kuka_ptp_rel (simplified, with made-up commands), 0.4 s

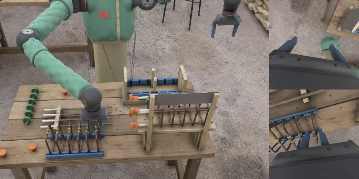R joints 95 24 -100 66 -82 84 -136, 985 -120 127, 0 2 -100, 5 100 2, 32. L joints 13 105 0 114 108 -95 23, 556 606 330, 0 0 -100, 0 -100 0, 110. Torso joints 611. Base. Camera 1837 -66 1154, -73 10 -68, 13 99 2

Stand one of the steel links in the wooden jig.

R: PTP_REL {A1 -0.17, A2 -0.03, A3 0.11, A4 -0.22, A5 0.13, A6 -0.05, A7 -0.22}
R: GRIP(0.0)
L: PTP_REL {A1 -0.10, A2 0.03, A3 0.07, A4 -0.01, A5 0.02, A6 0.02, A7 0.00}
